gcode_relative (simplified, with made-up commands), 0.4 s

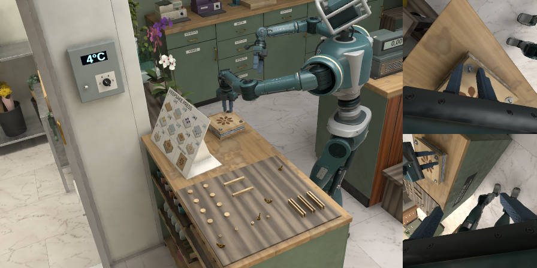R 526 -93 1069, -16 55 -82, 19 -80 -57, 110. L 569 176 932, 0 0 -100, -100 -5 0, 27. Base. Camera -494 1814 2034, 51 -67 -54, -82 -56 -9

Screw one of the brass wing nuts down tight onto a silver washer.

T2 G91 G1 X-53.7 Y50.9 Z31.7 A-0.3 B0.4 C-2.8 S36.2
